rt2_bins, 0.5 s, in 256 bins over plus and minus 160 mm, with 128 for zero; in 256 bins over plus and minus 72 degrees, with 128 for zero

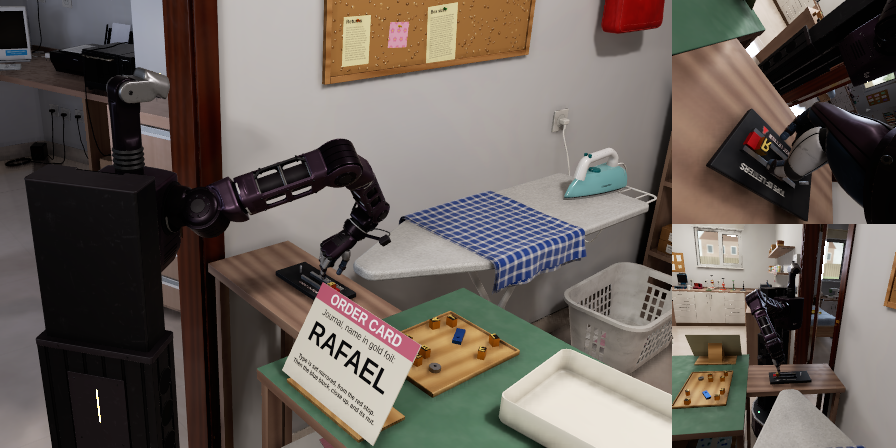R 328 -393 914, 16 19 -97, -73 68 1, 20, tips 12 17 104, 12 62 106, 5 36 61, -9 34 54, -18 33 48. Base. Camera -1348 -766 1805, 89 20 -40, 23 -97 3

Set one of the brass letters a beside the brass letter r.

0 162 121 149 123 136 70 191 128 128 128 128 128 128 128 128 129 128 128 128 128 128 129 128 128 128
